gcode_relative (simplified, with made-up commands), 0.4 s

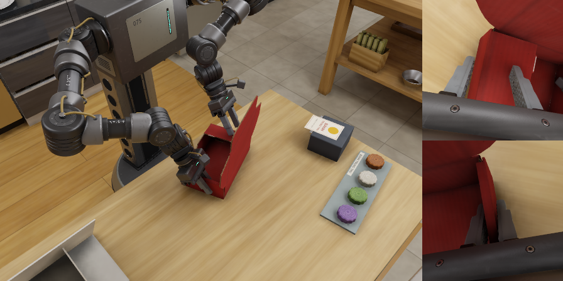R 606 -253 30, 50 16 -85, 30 -96 0, 13. L 535 -44 91, 56 -6 -83, 28 -93 25, 51. Base. Camera 1062 -727 938, -47 50 -73, 76 65 -3

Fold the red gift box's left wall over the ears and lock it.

T1 G91 G1 X0.0 Y0.0 Z0.0 A0.0 B0.0 C0.0 S13.2
T2 G91 G1 X4.3 Y4.5 Z-34.7 A10.1 B2.9 C0.1 S50.5
